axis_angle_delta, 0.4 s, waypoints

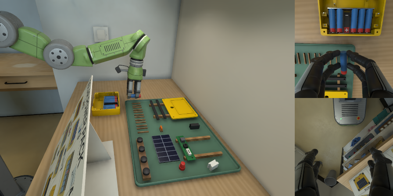R 378 -90 962, 0 0 -100, 0 100 0, 126, tips 18 -74 147, 18 74 147, -18 74 147, -18 -74 147. L 397 602 867, -8 -8 -99, -68 73 0, 13, tips 19 13 148, 18 -16 148, -18 -15 146, -18 15 146. Base. Camera 815 51 1237, -45 75 -49, 84 54 5

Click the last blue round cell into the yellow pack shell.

right position: -0.1 0.0 0.0; rotation: 0.68 -0.73 0.03 0.1
left position: -6.1 -4.9 0.5; rotation: 0.71 -0.68 0.17 5.8; gripper: 0.0; thumb: 0.0 -1.3 -0.5; index: 0.0 1.9 -0.7; middle: 0.0 1.1 -0.4; ring: 0.0 -1.0 -0.4
base: 0.0 0.0 0.0
